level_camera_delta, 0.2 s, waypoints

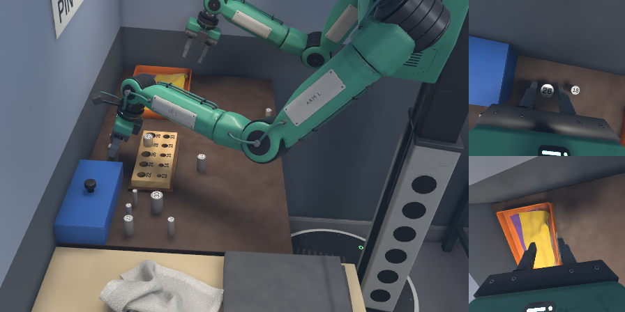R -78 774 1594, -31 95 0, 95 31 1, 45. L -267 853 1149, -37 93 1, -1 -1 100, 41. Base. Camera 899, 5 60 80, 100 -8 0

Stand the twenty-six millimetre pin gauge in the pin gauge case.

R499500501500500500500 L500500500500499500474 B500500500
